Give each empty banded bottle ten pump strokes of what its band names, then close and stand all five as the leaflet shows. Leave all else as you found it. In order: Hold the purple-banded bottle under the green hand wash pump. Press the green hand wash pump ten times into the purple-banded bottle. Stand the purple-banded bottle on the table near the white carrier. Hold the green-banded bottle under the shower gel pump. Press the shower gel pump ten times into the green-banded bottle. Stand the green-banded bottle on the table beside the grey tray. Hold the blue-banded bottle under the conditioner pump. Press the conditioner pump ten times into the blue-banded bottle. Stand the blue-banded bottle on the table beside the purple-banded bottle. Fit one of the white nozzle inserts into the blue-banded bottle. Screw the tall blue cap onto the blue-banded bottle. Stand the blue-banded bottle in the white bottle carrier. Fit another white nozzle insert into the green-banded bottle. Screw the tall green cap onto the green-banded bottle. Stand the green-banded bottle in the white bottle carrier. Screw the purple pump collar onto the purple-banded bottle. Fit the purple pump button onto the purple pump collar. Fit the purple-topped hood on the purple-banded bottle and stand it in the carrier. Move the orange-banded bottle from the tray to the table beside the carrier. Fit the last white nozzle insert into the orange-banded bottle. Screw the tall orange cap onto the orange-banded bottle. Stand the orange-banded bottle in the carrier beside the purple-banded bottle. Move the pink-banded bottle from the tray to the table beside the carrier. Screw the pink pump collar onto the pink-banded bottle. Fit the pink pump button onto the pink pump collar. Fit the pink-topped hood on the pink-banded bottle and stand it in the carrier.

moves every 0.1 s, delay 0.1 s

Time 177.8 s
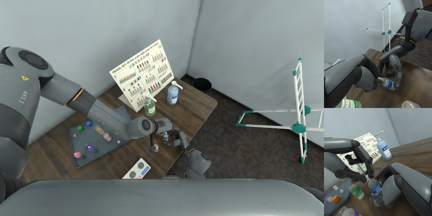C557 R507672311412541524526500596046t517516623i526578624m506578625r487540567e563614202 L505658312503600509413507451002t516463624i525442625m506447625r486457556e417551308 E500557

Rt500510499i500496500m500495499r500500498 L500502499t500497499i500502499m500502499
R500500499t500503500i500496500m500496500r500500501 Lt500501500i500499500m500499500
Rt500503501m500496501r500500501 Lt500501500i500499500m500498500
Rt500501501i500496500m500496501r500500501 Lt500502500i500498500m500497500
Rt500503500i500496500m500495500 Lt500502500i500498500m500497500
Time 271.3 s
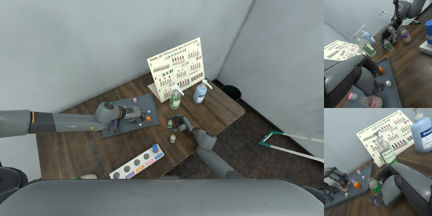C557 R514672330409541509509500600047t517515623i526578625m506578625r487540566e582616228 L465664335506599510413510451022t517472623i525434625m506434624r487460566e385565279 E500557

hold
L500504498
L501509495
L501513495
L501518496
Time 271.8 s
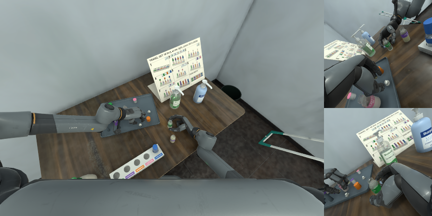C557 R514672330409541509509500600047t517515623i526578625m506578625r487540566e582616228 L466666334506599510413510451022t517472623i525434625m506434624r487460566e385567278 E500557

L500518497
L500513499
L500507500
hold
hold
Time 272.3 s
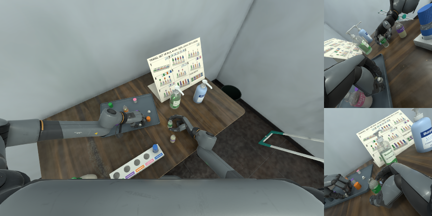C557 R514672330409541509509500600047t517515623i526578625m506578625r487540566e582616228 L466674333506599510413510451022t517472623i525434625m506434624r487460566e387574276 E500557

Li500502500
L500500500t500496500i499506500m500505500
hold
Lt500496500i499506499m500505500
Lt500496500i499506499m500505500
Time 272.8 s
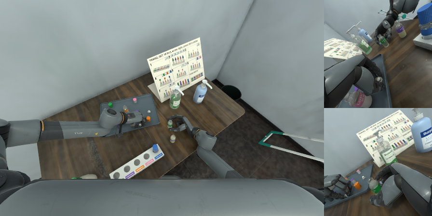C557 R514672330409541509509500600047t517515623i526578625m506578625r487540566e582616228 L466674333506599510413510451015t517470623i525439625m506438625r487460566e387574276 E500557

Lt500496500i499506500m500505500
Lt500501500i500501500m500505500
Lt500499500m500501500
Lt500493498i500503498m500502498
Lt501491498r500499498
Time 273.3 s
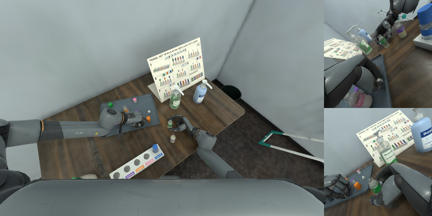C557 R514672330409541509509500600047t517515623i526578625m506578625r487540566e582616228 L466674333506599510413510451008t517468624i524443625m506444625r487460566e387574276 E500557

Lr500500497
Lt501495498m500503499r500500497
Lt500495499i500503500r500500497
hold
hold
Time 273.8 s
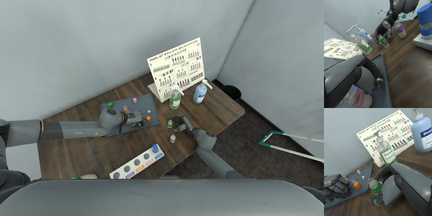C557 R514672330409541509509500600047t517515623i526578625m506578625r487540566e582616228 L466674333506599510413510451005t517465623i524444624m506443624r487460563e387574276 E500557

Li500503499r500499499
Lt500497499i500502499m500501499
Lt500499500i500501500m500501500r500500501
Lt500501500i500499500m500499500r500501501
Lt500502500i500498500m500498500
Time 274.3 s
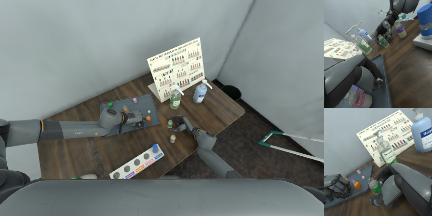C557 R514672330409541509509500600047t517515623i526578625m506578625r487540566e582616228 L466674333506599510413510451005t517466623i524445625m506443624r487459561e387574276 E500557

Lt500502500i500497500m500497500
Lt500503500i500497500m500497500
Lt500505500i500495500m500496500
Lt500503500
Lt500501500i500496500r500500502
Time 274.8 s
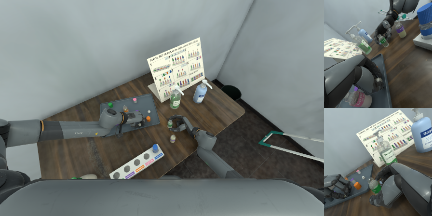C557 R514672330409541509509500600047t517515623i526578625m506578625r487540566e582616228 L466674333506599510413510451013t517470624i525441624m506439624r487460562e387574276 E500557

Lt500499500m500499500r500500503
L499500500m500499500r500500503
L497500500r500500502
L496500500t500495500i500504500m500504500r500500502
hold
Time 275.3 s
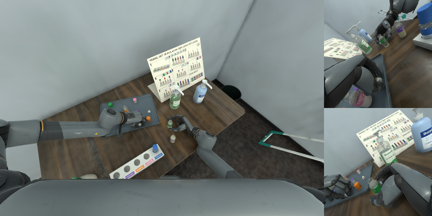C557 R514672330409541509509500600047t517515623i526578625m506578625r487540566e582616228 L465674333506599510413510451017t517470624i525437625m506437624r487460565e387574276 E500557

Lt500495500i500505500m500505500
Lt500495500i500505500m500505500
Lt500501500i500503500m500499500
Lt501495498i500502499m500502499r500500499
Lt501493497r500500498
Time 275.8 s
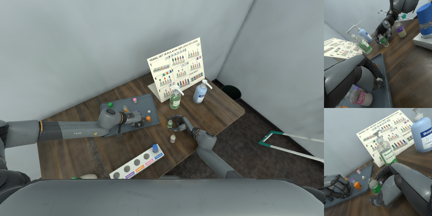C557 R514672330409541509509500600047t517515623i526578625m506578625r487540566e582616228 L465674333506599510413510451008t517466624i524442625m506441625r487460567e386574276 E500557

Lt501492498i500502499m500504499r500500497
Li500503499r500500497
Lt500495499m500504498
Lt500496499r500499498
hold
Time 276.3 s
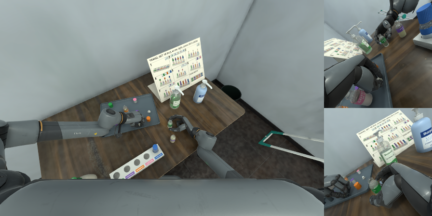C557 R514672330409541509509500600047t517515623i526578625m506578625r487540566e582616228 L465674333506599510413510451004t517463623i524443624m506442625r487460563e386574276 E500557

hold
L500492500
L501484500500499500500
L506482500500498500500
R500500500 L515484499500498500500t500494498i500503499m500505498r500500499
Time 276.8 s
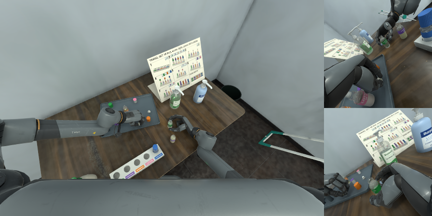C557 R514672330409541509509500600047t517515623i526578625m506578625r487540566e582616228 L465670333506599510414510451004t517463623i524443624m506442624r487459562e386571276 E500557

L531483500500497500500
L547482499500496500500t500492498i500504499r500500498
L558480498500495500500t500491497m500506497e529489538
L562478498500494500500e535491539
L561478498500494501500t501489496i500505498m500508496r500499498e537494535
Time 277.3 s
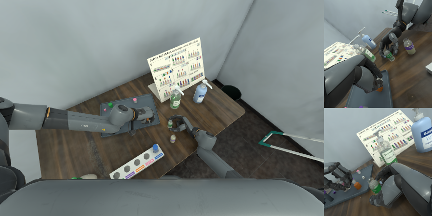C557 R514672330409541509509500600047t517515623i526578625m506578625r487540566e582616228 L485661332506599510417511445003t517463623i524444624m506442624r487459560e394565289 E500557

L554481497500495501500e537497529
L540486498500496500500t501487496i500506498m500509496r500499498e528499519
L525493499e519503510
L513503500501498500500t501492498i500503499m500507497r500500499e511507504
L504510500r500500499e505510500
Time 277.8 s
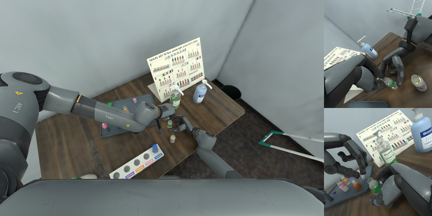C557 R514672330409541509509500600047t517515623i526578625m506578625r487540566e581616228 L510652331504599510422510438002t516462623i524444624m506442625r486457558e410563302 E500557

L500508499i500504499m500508496e501508498
L500503500500500499500e499502499
Le500501500
hold
hold
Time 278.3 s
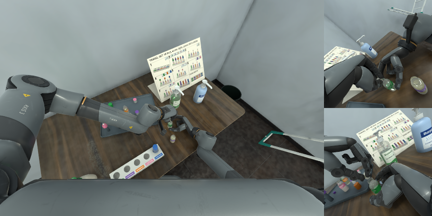C557 R514672330409541509509500600047t517515623i526578625m506578625r487540566e582616228 L511655331505599511423510437002t516462623i524445624m506442625r486457557e412566302 E500557

hold
hold
hold
hold
L502501498499500501500
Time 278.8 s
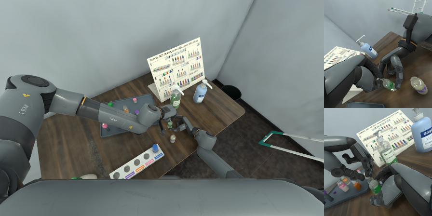C557 R514672330409541509509500600047t517515623i526578625m506578625r487540566e582616228 L511655331505599511423510437002t516462623i524445624m506442625r486457557e412566302 E500557

L503503497497500501500
L503506498498500501500
L501507500
L500505500
hold
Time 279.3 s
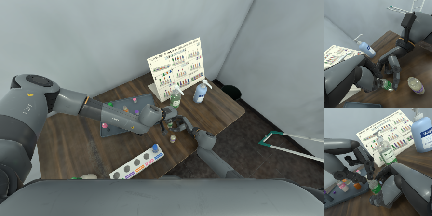C557 R514672330409541509509500600047t517515623i526578625m506578625r487540566e582616228 L512657330503600508423508437002t516462623i524445624m506442625r486457557e414567303 E500557

hold
hold
hold
L499504500
L499507500
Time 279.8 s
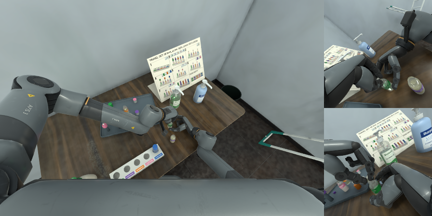C557 R514672330409541509509500600047t517515623i526578625m506578625r487540566e582616228 L512658330503600508423508437002t516462623i524445624m506442625r486457557e414567303 E500557

L499510500t502489497m500509496
L499512500t502487496i500504499
L499513500t502485495i500506498m500508497
L499511499
L499508499
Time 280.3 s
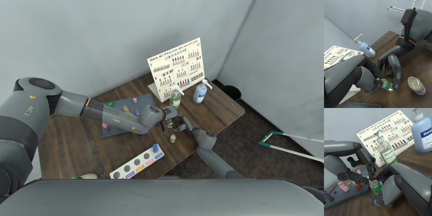C556 R514672331409541509509500600047t517515623i526578625m506578625r487540566e582616229 L513658331504599510423509437002t516463623i524446624m506443623r486457557e414569303 E500557

L499503499
R501500501 L499499499
L499496500
L499495500
hold
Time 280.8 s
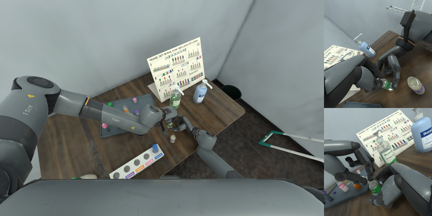C557 R514672330409541509509500600047t517515623i526578625m506578625r487540566e582616228 L512657330503600508423508437002t517463623i524445624m506443624r486457557e413567302 E500557

R499500500
hold
hold
hold
hold
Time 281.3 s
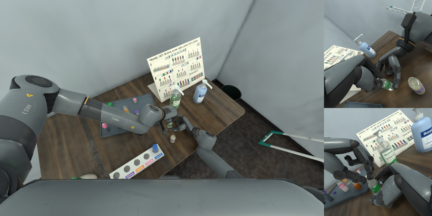C557 R514672330409541509509500600047t517515623i526578625m506578625r487540566e582616228 L512657330503600508423508437002t517463623i524445624m506443624r486457557e413567303 E500557

hold
hold
hold
hold
hold
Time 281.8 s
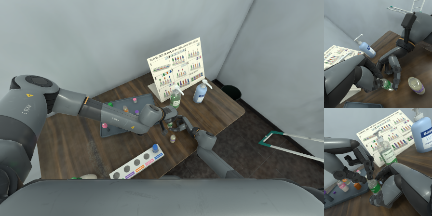C557 R514672330409541509509500600047t517515623i526578625m506578625r487540566e582616228 L512657330503600508423508437002t517463623i524445624m506443624r486457557e413567303 E500557

hold
hold
hold
hold
hold
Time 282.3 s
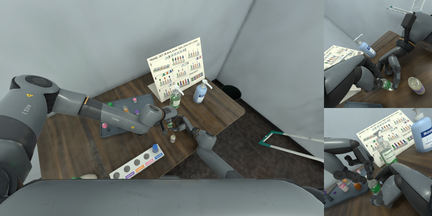C557 R514672330409541509509500600047t517515623i526578625m506578625r487540566e582616228 L512657330503600508423508437002t517463623i524445624m506443624r486457557e413567303 E500557

Rt500501500
R501500499 L500502500
Rt501511499i500495500m500495499r500500499 L500504500t501489496i500504498m500507497
Rt500502500i500498500m500498500r500500501 L500503500t500496499i500502499m500502499
R499500500t500504500i500495500m500495500r500500501 Lt500501500i500499500m500499500
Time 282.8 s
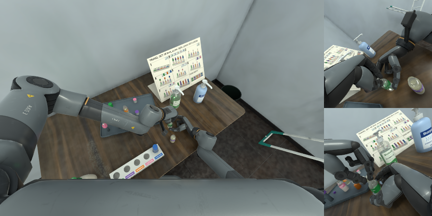C557 R514672330409541509509500600043t517518623i526577625m506577624r487540566e582616228 L512658330503600508423508437002t516463623i524445624m506443624r486457557e413567303 E500557

Rt499502501i500495500m500496501 Lt500501500i500499500
Rm500495500 Lt500502500i500498500m500498500
Rt500503500i500495500m500495500 Lt500502500i500497500m500497500
Rt500505500i500495500m500495500 Lt500506500i501493500m500494500r500501502
Rt500505500i500495500m500495500 Lt500509500i501489500m500491500r500501505
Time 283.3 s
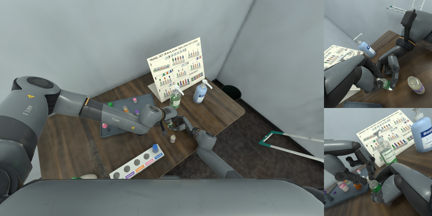C557 R514672330409541509509500600030t517523624i526570625m506570625r487540567e582616228 L512658330503600508423508437007t516465624i524443624m506440624r486457557e413568303 E500557

Rt500499500i500498500m500495500 Lt500507500i501492500m500494500r500501505
Rt501513496i500494498m500494497r500500499 Lm500498500r500501506
Rt503533488i499485495m500486494r500500497 Lr500501505
Rt506547476i498478491m500480489 Lr500501504
Rt505537484i499482493m500484492 L500499500t500503500i500497500m500497500
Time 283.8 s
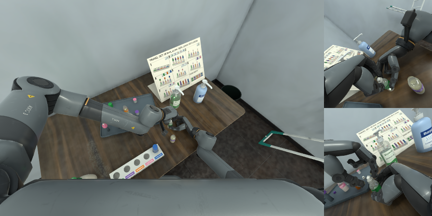C557 R514672330409541509509500600023t517526623i525566624m506565624r487540566e582616228 L512658330503600508423508437024t516473624i525433624m506433624r487459564e413568303 E500557

Rt502512497i500494498m500494498r500500501 L500492500t500505500i500495500m500495500
Rt501497500i500501500m500501500r500500502 L500484500e499485504
Rt500497500i500501500m500501500 L498481501
Rt500497500i500502500m500502500 L495482504499501500500
Rt500497500i500502500m500502500 L486490512499503500500
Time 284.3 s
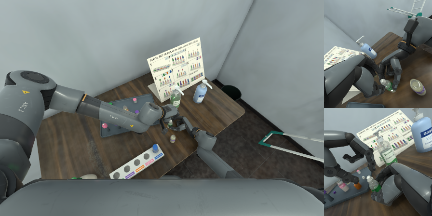C557 R514672330409541509509500600027t517524623i525567624m506567624r487540566e582616228 L511653330503600508423508437033t516478624i526428624m506428624r487460566e412563304 E500557

Rt500494500i501506500m500507500 L474500521499504501500
Rt500489500i501511500m500512500 L462505531499504501500
Ri501512500m500512500r500500501 L453506538499505500500
L449507541498505500500
L448507542498506501500
